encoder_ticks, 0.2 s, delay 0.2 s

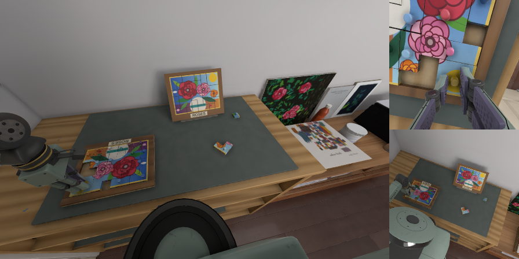R joints -116 103 75 121 71 96 70, 464 314 45, 0 0 -100, -98 -21 0, 18. Torso joints 606. Base. Camera 234 -16 466, 67 -14 -73, -20 -98 0
732,3215,2900,3424,2861,3140,2842,18,606,0,0,2048

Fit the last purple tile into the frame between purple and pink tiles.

769,3258,2851,3435,2797,3155,2771,28,606,0,0,2048
